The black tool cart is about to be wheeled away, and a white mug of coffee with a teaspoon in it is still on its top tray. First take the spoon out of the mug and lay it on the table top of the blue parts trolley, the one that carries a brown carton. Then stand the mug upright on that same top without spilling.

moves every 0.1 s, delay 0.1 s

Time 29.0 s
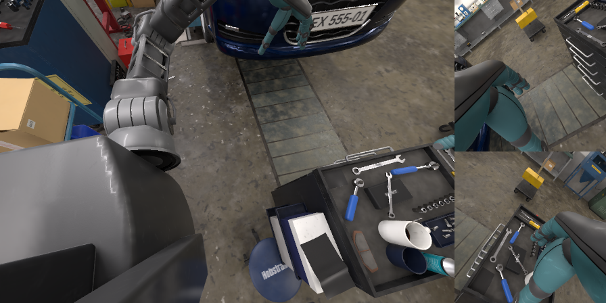C569 R589549275500600501598499520096t515488623i521606624m504606625r487607622e554534184 L536572354500600500402500480096t515512623i521394624m504394625r487393622e444578371 E578569

hold
E492498
E471493
E441486
E407477
E376470
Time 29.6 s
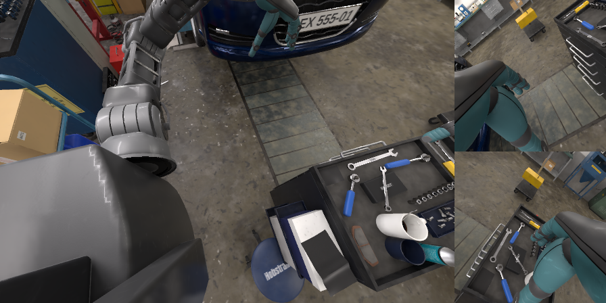C568 R586549282500600501596499529096t515488623i521606624m504606625r487607622e558534189 L526572357500600500404500471096t515512623i521394624m504394625r487393622e432579365 E573568

E353464
E340462
E337461
E346463
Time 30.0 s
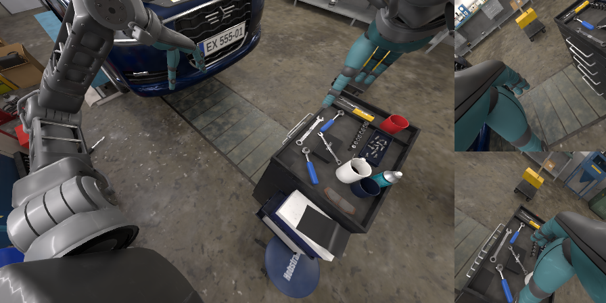C560 R549551319500600501567499574096t515488623i521606624m504606625r487607622e574536225 L459574351500600500433500426096t515512623i521394624m504394625r487393622e375581310 E541560

E365467
E394474
E430483
hold
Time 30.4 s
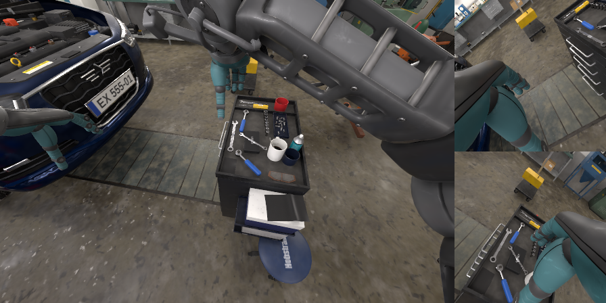C552 R493554331500600501514499599096t515488623i521606624m504606625r487607622e566538267 L400577308500600500485500401096t515512623i521394624m504394625r487393622e353583227 E508552

hold
hold
hold
hold
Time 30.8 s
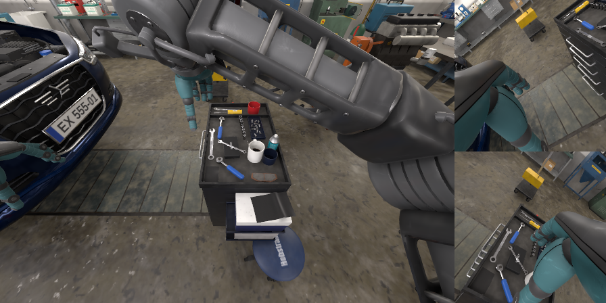C550 R481554329499600501501499600096t515488623i521606624m504606625r487607622e561539275 L391577294500600500498500400096t515512623i521394624m504394625r487393622e355584208 E500550

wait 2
B500496500
B500485500
B500469500
B500454500
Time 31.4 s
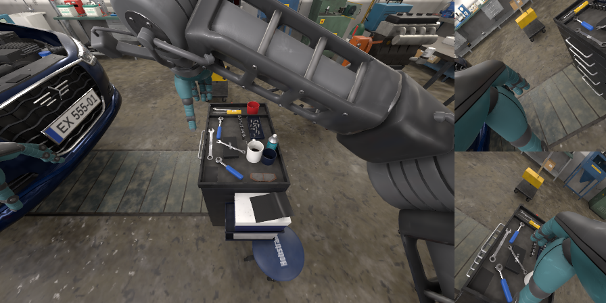C550 R480554329499600501501499600096t515488623i521606624m504606625r487607622e560539275 L391577294500600500498500400096t515512623i521394624m504394625r487393622e354584207 E500550

B500443500
B500438500
B500438500
B500443500
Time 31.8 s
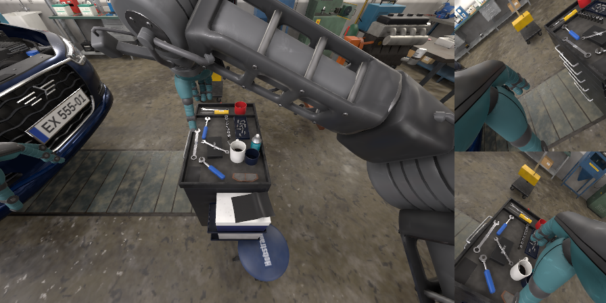C550 R480554329500600501501499600096t515488623i521606624m504606625r487607622e558539275 L391577294500600500498500400096t515512623i521394624m504394625r487393622e352584207 E500550

B500453500
B500466500
B500482500
hold
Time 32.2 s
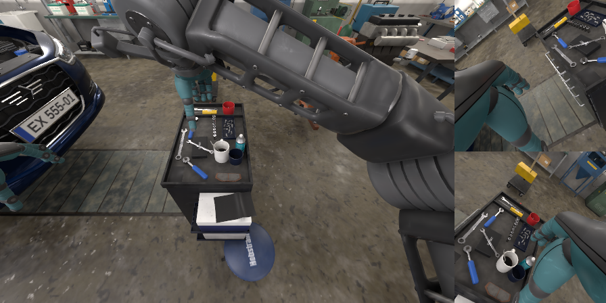C550 R480554329500600501501499600096t515488623i521606624m504606625r487607622e560539275 L391578294500600500498500400096t515512623i521394624m504394625r487393622e354584207 E500550

hold
hold
hold
hold
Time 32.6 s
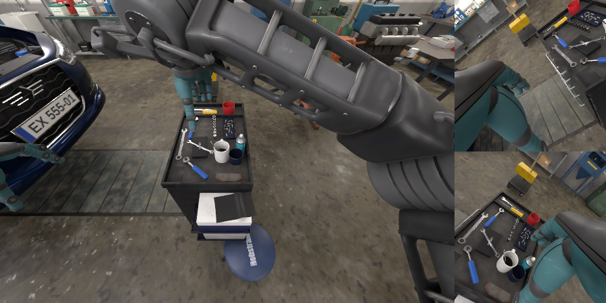C550 R480554329499600501501499600096t515488623i521606624m504606625r487607622e561539275 L391577294500600500498500400096t515512623i521394624m504394625r487393622e355584207 E500550

hold
hold
hold
Rr500498500
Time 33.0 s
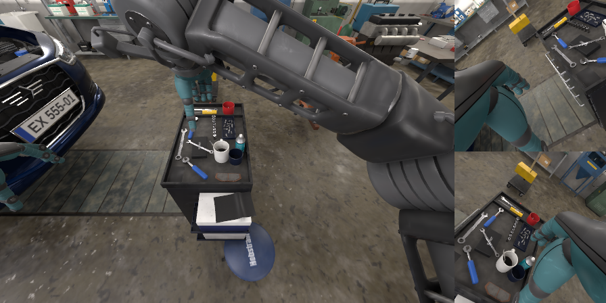C550 R480554329499600501501499600096t515488623i521606624m504606625r487607622e561539275 L391577294500600500498500400096t515512623i521394624m504394625r487393622e355584207 E500550

Ri501500500m501500500r500475500
Ri502500500m502500500r501445484
Rr502440459
Ri502500500r503461446
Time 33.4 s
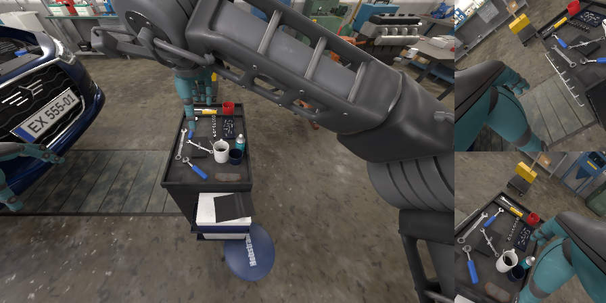C550 R480554329499600501501499600096t515488623i522605624m505606625r488566615e561539275 L391577294500600500498500400096t515512623i521394624m504394625r487393622e355584207 E500550

Rr502488463
Rr501498483
Rr500500495
Rr500499497
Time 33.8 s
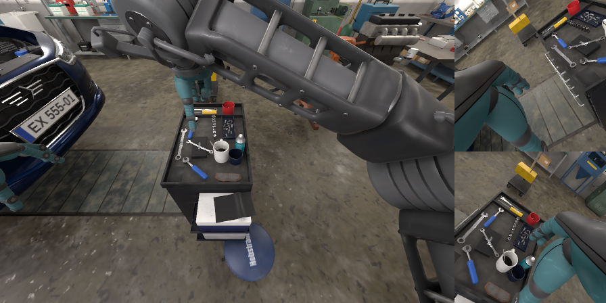C550 R480554329499600501501499600096t515488623i524605624m506606625r490540568e561539275 L391577294500600500498500400096t515512623i521394624m504394625r487393622e355584207 E500550

Lr500503501
Li501500500m501500500r500525500
Li502500500m502500500r501555484
Lr502560458
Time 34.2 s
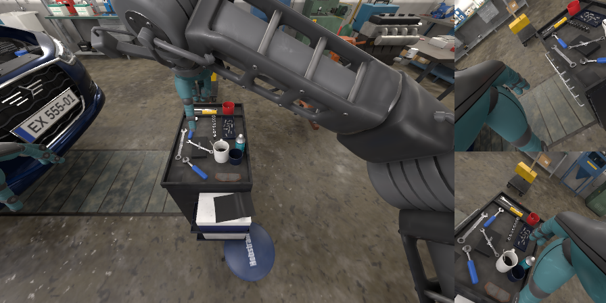C550 R480554329499600501501499600096t515488623i524605624m506606625r490540566e561539275 L391577294500600500498500400096t515512623i522395624m504394625r487408623e355584207 E500550

Li502500500r503539446
Lr502512463
Lr501502483
Lr500500495
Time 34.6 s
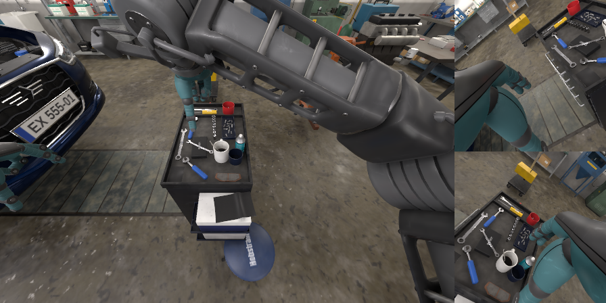C550 R480554329499600501501499600096t515488623i524605624m506606625r490540566e561539275 L391577294500600500498500400096t515512623i524395624m506394625r490459570e355584207 E500550

hold
R498501500499500501500
R494505499498499503500
R489509497497497506500e502505502
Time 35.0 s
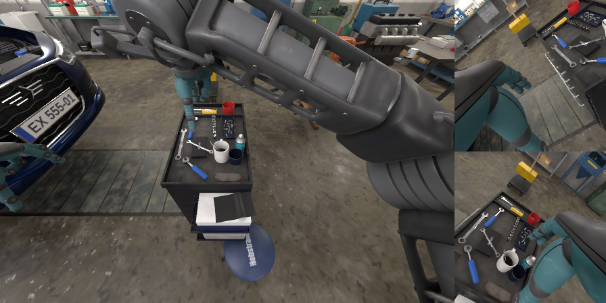C550 R480555329499600500501500600096t515488623i524605624m506606625r490540566e561539275 L391577294500600500498500400096t515512623i524395624m506394625r490459566e355584207 E500550

R483513495495496510500e504507503
R478516493492495513500e504510504
R472519489489495517500e504515506
R468520486487495521500e505518507
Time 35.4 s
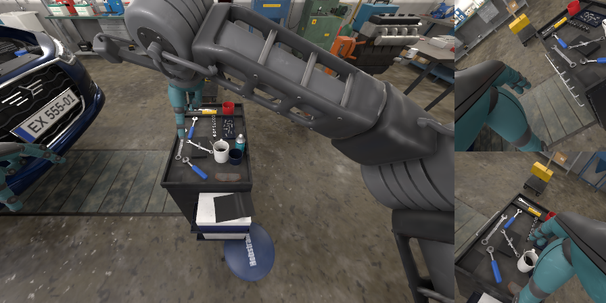C550 R472560326484598491494508599096t515488623i524605624m506606625r490540566e562542276 L391577294500600500498500400096t515512623i524395624m506394625r490459566e355584207 E500550

R465519482484495524500e506520507
R462516478481495527500e506522507
R461511475478497530500e507525507
R461504474475499533500e508528507
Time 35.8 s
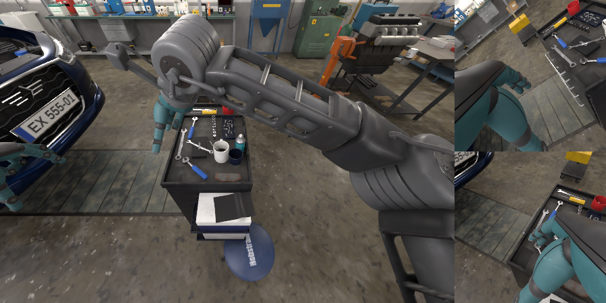C550 R456567318454583468482527595096t515488623i524605624m506606625r490540566e564550279 L391577294500600500498500400096t515512623i524395624m506394625r490459566e355584207 E500550

R464497474471501534500e508530506
R468489477467503536500e509532505
R474483483463506536500e509535504
R481477492460508536500e508534503
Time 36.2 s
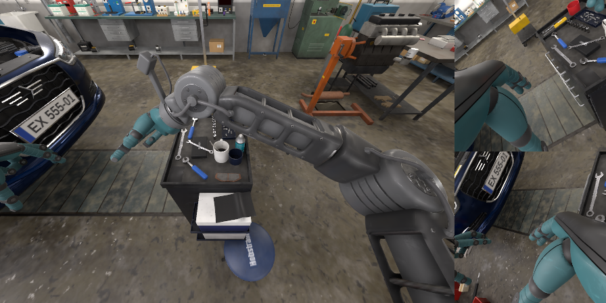C550 R440563307424534445465550579096t515488623i524605624m506606625r490540566e566561281 L391577294500600500498500400096t515512623i524395624m506394625r490459566e355584207 E500550

R489475502457510535500e509537501
R498476514454513535500e511537499
R506482525452514533500e509537498
R514489536451515531500e509536496
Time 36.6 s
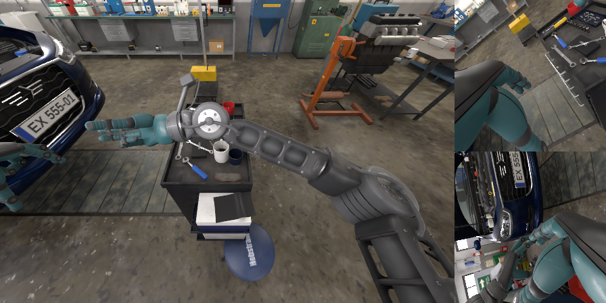C550 R437550310417462459445567550096t515488623i524605624m506606625r490540566e570575282 L391577294500600500498500400096t515512623i524395624m506394625r490459566e355584207 E500550

R519501544450516529500
R525514549450518526500
R528528550450518523500
R530539548452518521500e508530491
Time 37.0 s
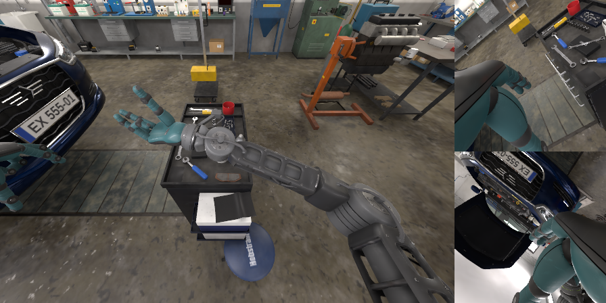C550 R446551330438423518426564518096t515488623i524605624m506606625r490540566e573589280 L391577294500600500498500400096t515512623i524395624m506394625r490459566e355584207 E500550

R530551543453518518500e506531490
R530559535456517516500e506529489
R530563527459517513500e506525489
R528565519462516511500e505522489
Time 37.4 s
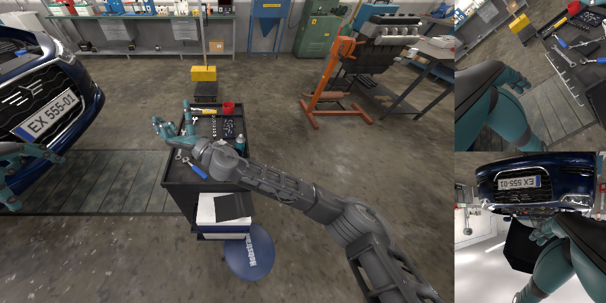C550 R460572348468441574413549501096t515488623i524605624m506606625r490540566e576601276 L391577294500600500498500400096t515512623i524395624m506394625r490459566e355584207 E500550

R525564511465514508500e504520490
R522560504469513506500
R519554500472512505500
R515546497477510504500
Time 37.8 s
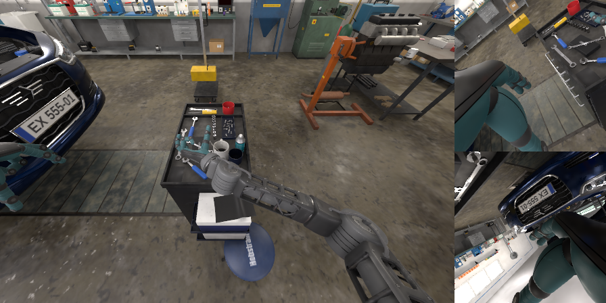C550 R471599353490480597408538498096t515488623i524605624m506606625r490540566e578610271 L391577294500600500498500400096t515512623i524395624m506394625r490459566e355584207 E500550

R512538495482508502500
R510529495486506501500
R507519496490504501500
R503509498
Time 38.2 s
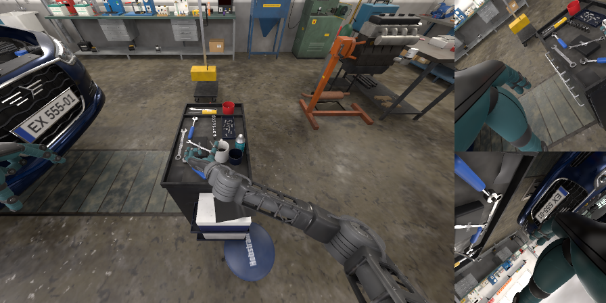C550 R476615351501504600406534499096t515488623i524605624m506606625r490540566e579614269 L391577294500600500498500400096t515512623i524395624m506394625r490459566e355584207 E500550

hold
hold
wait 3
R500504503t500510501i500486501m500489500 L504503504500503501500
R500509507t500512501i500485501m500488500 L509507510501506501500
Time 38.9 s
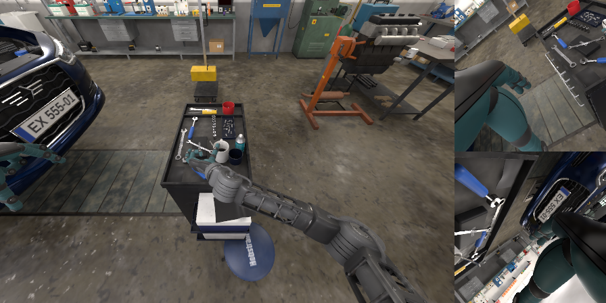C550 R476616351502506600406534499096t515488623i524605624m506606625r490540566e579615268 L391577294500600500498500400096t515512623i524395624m506394625r490459566e355584207 E500550

R500513510t500513501i500487500m500488500 L515512517501510502500
R500514510t500512500i500489500m500488500 L520516522501513503500
R500514510t500513500i500488500m500488500 L524519526501516503500
R500514510t500512500i500488500m500488500 L525521528502517503500
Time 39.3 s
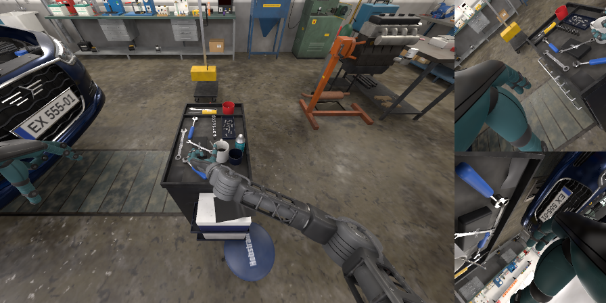C550 R476620354502506600406534499073t515502624i524588625m506592625r490540566e578616268 L397582300497600501486500401096t515512623i524395624m506394625r490459566e355578208 E500550

R501514511t500511500i500495500m500489500 L526521529502518503500
R501514511t500504500i500497500m500495500 L526521529503518503500
R500512510t500503500m500496500 L526521529503518503500
R500511508i500498500 L527521529502518503500
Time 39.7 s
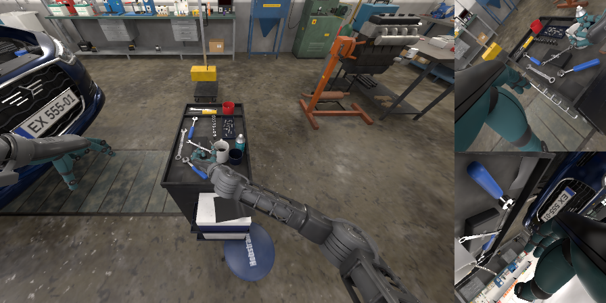C550 R477626358502506600406534499048t515516624i524578626m506578625r490540566e576617267 L407590312493600504462501407096t515512623i524395624m506394625r490459566e356562212 E500550

R500507505t500508499i499494499m500495499r500500498 L527520530502518504500
Rt500503500i500498500m500498500r499500500 L527520530502518504500
Rt500500501i500501500m501500500r500500501 L526520528503517503500
Rt500497500r500500501 L523518525502516502500
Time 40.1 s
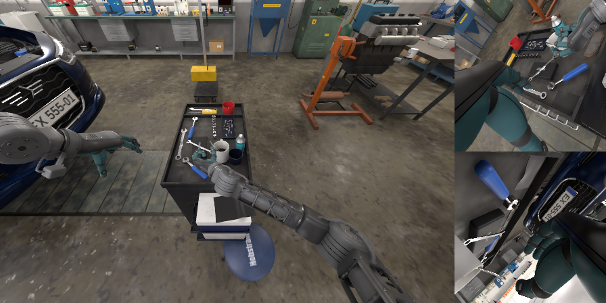C550 R477629360502506600406534499039t515520624i523573625m506574625r490540565e575618267 L418598323489599508440500420096t515512623i524395624m506394625r490459566e362546224 E500550

Rt500498500 L518514519502512502500
Rm500501500 L512509514501508501500
L506505507501504501500
L502502503501502500500
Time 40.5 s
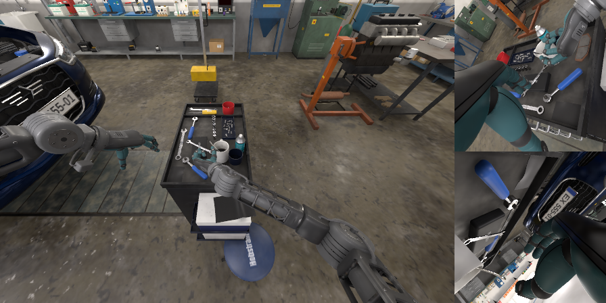C550 R477629360502506600406534499044t515517624i524576625m507576625r490540566e575618267 L425604331488599512427500431096t515512623i524395624m506394625r490459566e367542234 E500550

L501500500
hold
hold
hold
R501503506500500499500t500511500i500489500m500489500
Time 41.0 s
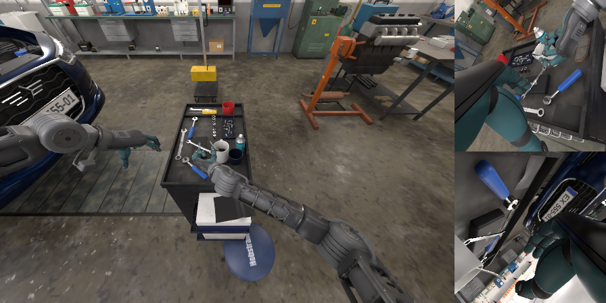C550 R477629360502506600406534499044t515517624i524576625m507576625r490540566e575618267 L426605332488598513426500433096t515512623i524395624m506394625r490459566e368542235 E500550

R503506513t500505500i500498500m500498500
R505507520500500498500t500504500i500496500m500496500
R506508522t500504500i500495500m500495500
R505508523500500498500i500495500m500495500
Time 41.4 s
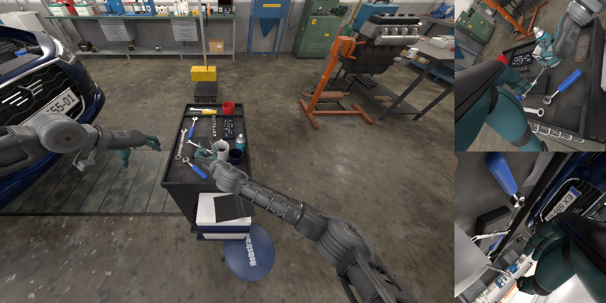C550 R478631366502506600407536499034t515523624i524571625m507572625r490540566e574616268 L426605332488598513426500433096t515512623i524395624m506394625r490459566e368542235 E500550

R505509522499500498500i500495500m500495500
R505507520t500505499i500497499m500497499
R504507516500500499500t500500499i500499500m500499500
R502504509500500499500t500501500
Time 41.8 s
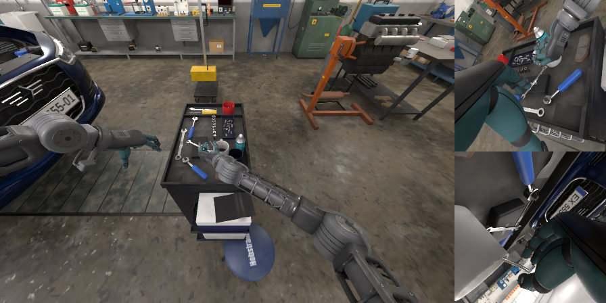C550 R480635375502507600407538499021t515529624i524565625m507565625r490540566e571613271 L426605332488598513426500433096t515512623i524395624m506394625r490459566e368542235 E500550

Rt500499500
hold
hold
Rt500504500i500495500m500495500
hold
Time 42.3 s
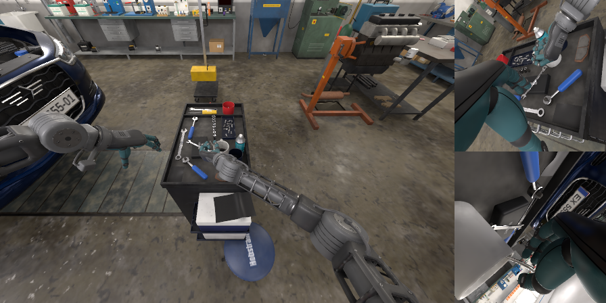C550 R481635376502507600408539499022t515528624i524566626m507566625r490540566e570612272 L426605332488598513426500433096t515512623i524395624m506394625r490459566e368542235 E500550

Ri500494500m500495500
Rt500503501i500494500m500494500
Rt500503501i500494500m500495500
Rt500504500i500494500m500494500
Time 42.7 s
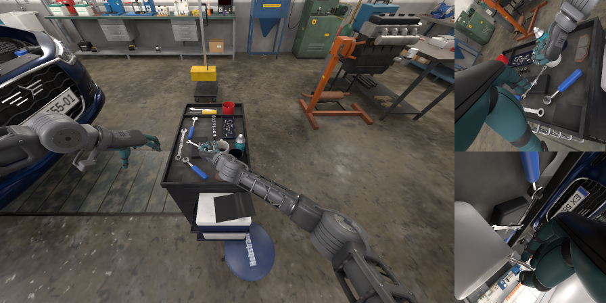C550 R481635376502507600408539499012t515532624i524559626m507560626r490540566e570612272 L426605332488598513426500433096t515512623i524395624m506394625r490459566e368542235 E500550

Rt500506500i500494500m500494500
Rt500506500i500495500m500494500
Rt500505500
Rt500503499i499497499m500498499
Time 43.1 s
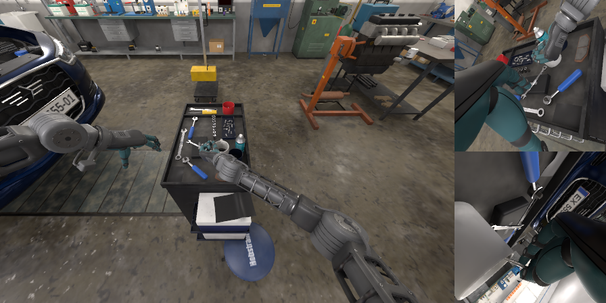C550 R481635376502507600408539499000t515537625i524553626m507552626r490540566e570612272 L426605332488598513426500433096t515512623i524395624m506394625r490459566e368542235 E500550

Rt501509496i498494497m499496497r500500498
Rt501514494i498492497m499494496r500500497
Rt501516494m499494496r500500497
Ri498493497r500500497
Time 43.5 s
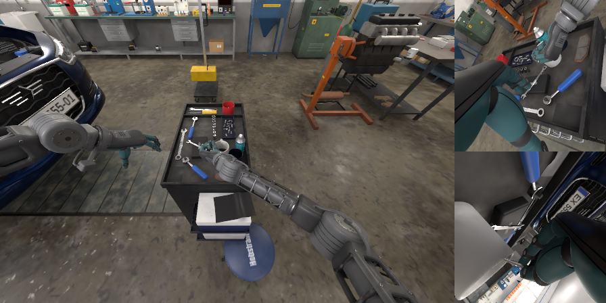C550 R481635376502507600408539499000t515538624i524551626m506551625r490540564e570612272 L426605332488598513426500433096t515512623i524395624m506394625r490459566e368542235 E500550

Rt501514495m499494497r500500497 L499500500
Rr500500497 L497499499
Rr500500497 L492498498500498501500
L485497496500497501500
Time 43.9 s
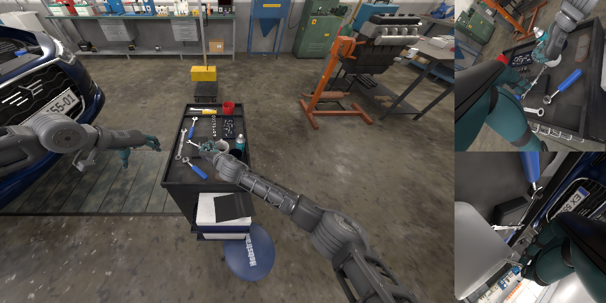C550 R481635376502507600408539499000t515539624i524551625m506551625r490540561e570612272 L426604332488598513426500433096t515512623i524395624m506394625r490459566e368543235 E500550

Rr500501497 L479497494500496501500
L475497492500496501500
L471497490499495502500e490506480
Rr500501499 L469497488499494502500e490508479
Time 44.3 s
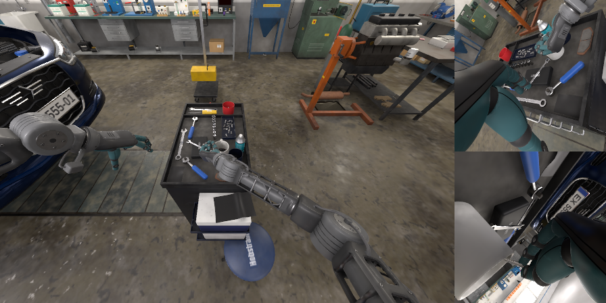C550 R481635376502507600408539499000t515539624i524551625m506551625r490541557e570612272 L418603330486598513429499429096t515512623i524395624m506394625r490459566e364545230 E500550

L468499485499493501500e489512477
L469501483499493500500e488517475
Rr500501499 L471503482499493500500e489520477
L475505482499494500500e489525477
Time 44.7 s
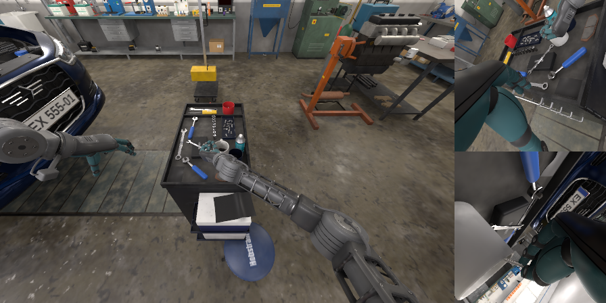C550 R481635376502507600408539499000t515539624i524551625m506551625r490542556e570612272 L405603324484598510436498423096t515512623i524395624m506394625r490459566e360550220 E500550

L481507482498495499500e490528479
L487510484498496498500e492532484
L494511486498497497500e494534488
L502512488498498497500e496535493
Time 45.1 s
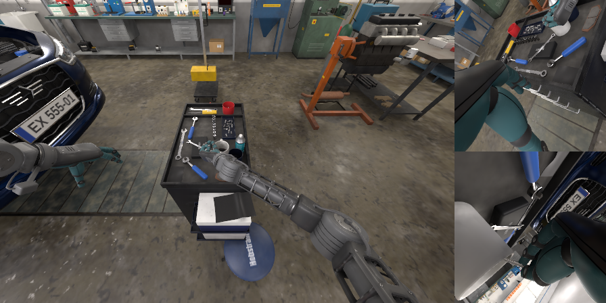C550 R481635376502507600408539499000t515539624i524551625m506551625r490543556e570612272 L397605317485599508442497419096t515512623i524395624m506394625r490459566e356562212 E500550

L510511491498500497500e498537500
L516511494499502498500e501537505
L522509496499503498500e503534510
L527507498499504498500e505534514
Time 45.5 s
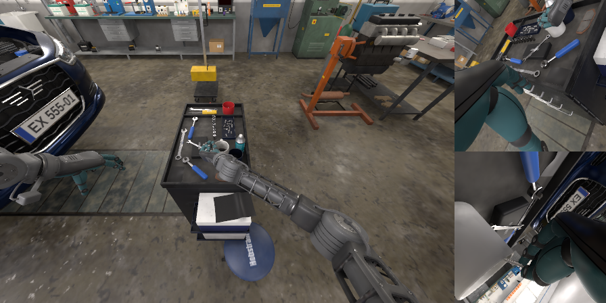C550 R481636376502507600408539499000t515539624i524551625m506551625r490543556e570612272 L400610314489599506442498419096t515512623i524395624m506394625r490459566e355577211 E500550

R500500500 L531503500500505499500e507530519
L533500502501506499500e508527520
L534498503501507500500e509524522
L533496503502507501500e510520523
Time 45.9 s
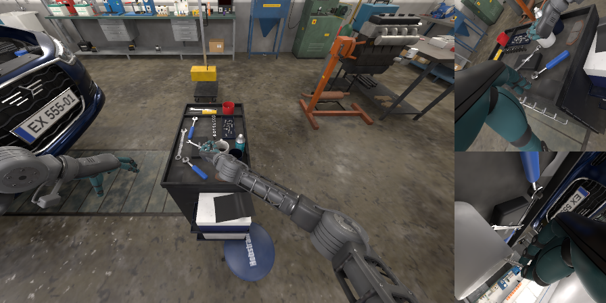C550 R481635376502507600408539499000t515539624i524551625m506551625r490543556e570612272 L412611313491599506437499423096t515512623i524395624m506394625r490459566e357589218 E500550

L532494503502506502500e510515523
L529493502502505501500e510511522
L526493501502505501500e509509519
L521494501502505502500e508506517
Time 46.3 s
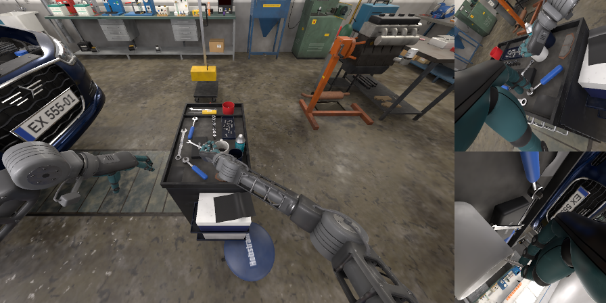C550 R481636376502507600408539499000t515539624i524551625m506551625r490543556e570612272 L425609314490599510430500428096t515512623i524395624m506394625r490459566e362596227 E500550

L517495501501504502500e506504514
L512496501501502501500
L507498500501501500500
hold
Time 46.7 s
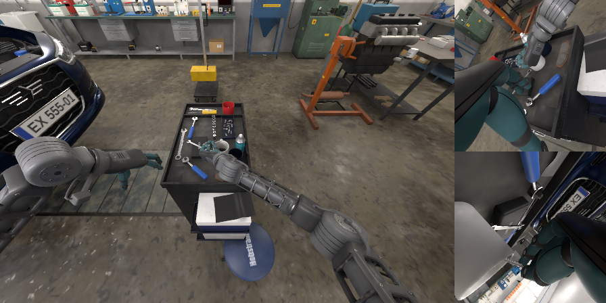C550 R481635376502507600408539499000t515539624i524551625m506551625r490543556e570612272 L432607315488599512427500432096t515512623i524395624m506394625r490459566e364597233 E500550

L500500500
hold
hold
hold
